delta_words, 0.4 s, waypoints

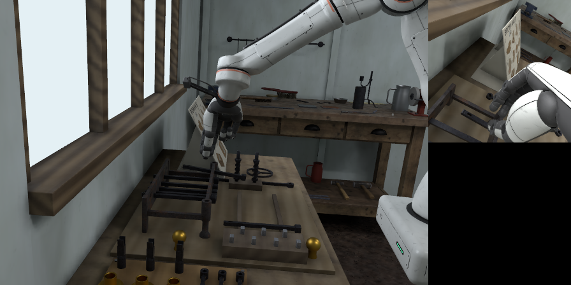R -4 324 1124, -18 98 2, 7 -1 100, 15, tips 21 48 177, 34 84 178, 9 85 178, -14 57 94, -31 55 85. Base. Camera 481, 1 26 97, 100 -5 0

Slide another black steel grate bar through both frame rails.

R left 12 down 51 away 1 tipleft 1 open 1t500500500i500500500m500500500r500500500l500500500 B500500500
